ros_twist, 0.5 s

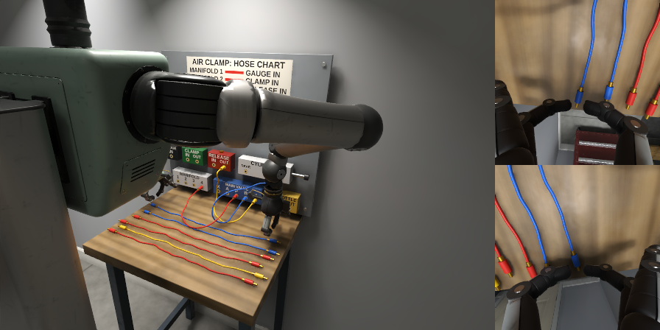R 470 -264 46, 6 -1 -100, 100 -7 6, 16, tips 0 -18 129, 23 100 131, 0 16 130, -23 103 129. L 471 252 45, 5 1 -100, -100 0 -5, 15, tips 0 17 129, 23 -102 130, 0 -16 130, -23 -101 131. Base. Camera -295 -495 604, 85 37 -37, 41 -91 3

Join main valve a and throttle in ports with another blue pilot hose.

right_twist: {linear: {x: -0.002, y: 0.011, z: -0.055}, angular: {x: 0.02, y: 0.05, z: 0.26}}
right_gripper: {position: 0.016}
right_thumb: {thumb_x: 0.000, thumb_y: 0.000, thumb_z: 0.000}
right_index: {index_x: 0.000, index_y: 0.000, index_z: 0.000}
right_middle: {middle_x: 0.000, middle_y: 0.000, middle_z: 0.000}
right_ring: {ring_x: 0.000, ring_y: 0.000, ring_z: 0.000}
left_twist: {linear: {x: -0.001, y: -0.004, z: -0.054}, angular: {x: 0.00, y: -0.02, z: -0.23}}
left_gripper: {position: 0.015}
left_thumb: {thumb_x: 0.000, thumb_y: 0.000, thumb_z: 0.000}
left_index: {index_x: 0.000, index_y: 0.000, index_z: 0.000}
left_middle: {middle_x: 0.000, middle_y: 0.000, middle_z: 0.000}
left_ring: {ring_x: 0.000, ring_y: 0.000, ring_z: 0.000}
cmd_vel: {linear: {x: 0.000, y: 0.000}, angular: {z: 0.000}}
